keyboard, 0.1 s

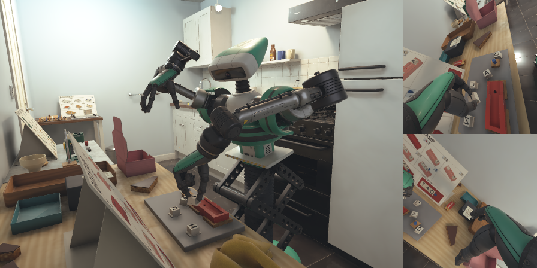R -137 81 929, 0 100 0, -81 0 -59, 96, tips 15 -12 123, 21 106 124, 4 106 125, -13 107 122, -28 104 102. L -30 289 654, 2 100 -2, 89 -2 -46, 7, tips 15 -32 124, 15 -63 125, 6 -44 66, -9 -41 57, -21 -40 52. Base. Camera 371, -1 19 98, 100 4 0

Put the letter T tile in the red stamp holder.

L> d4 w6 q8 l1 x7
